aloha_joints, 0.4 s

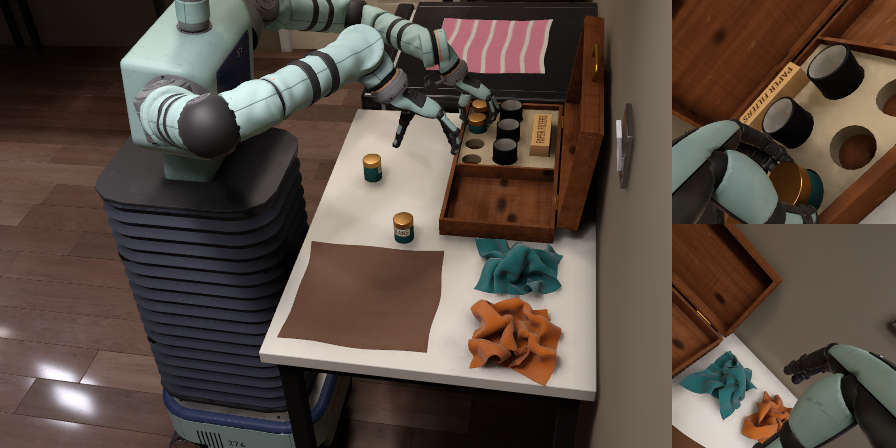R joints 112 76 -86 113 -124 83 -138, 524 -199 296, 0 0 -100, 100 0 0, 81, tips 13 -10 103, 18 89 104, 3 90 105. L joints 45 57 -39 102 63 -82 72, 562 267 52, 0 0 -100, -100 -1 0, 38, tips 13 -13 104, 18 -63 105, 3 -64 105. Torso joints 240. Base. Camera 738 -1367 1087, -25 74 -62, 97 24 -10
[0.778, 0.991, -0.673, 1.782, 1.100, -1.426, 1.251, 0.47, 0.013, -0.013, 0.104, 0.018, -0.063, 0.105, 0.003, -0.064, 0.105, 1.956, 1.325, -1.497, 1.973, -2.171, 1.453, -2.412, 1.00, 0.013, -0.010, 0.103, 0.018, 0.089, 0.104, 0.003, 0.090, 0.105, 0.240, 0.000, 0.000, 0.000]

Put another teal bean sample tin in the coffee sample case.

[0.777, 0.991, -0.673, 1.782, 1.100, -1.425, 1.251, 0.57, 0.013, -0.010, 0.104, 0.018, -0.068, 0.105, 0.003, -0.069, 0.105, 1.956, 1.325, -1.497, 1.973, -2.171, 1.453, -2.412, 1.00, 0.013, -0.010, 0.103, 0.018, 0.089, 0.104, 0.003, 0.090, 0.105, 0.240, 0.000, 0.000, 0.000]
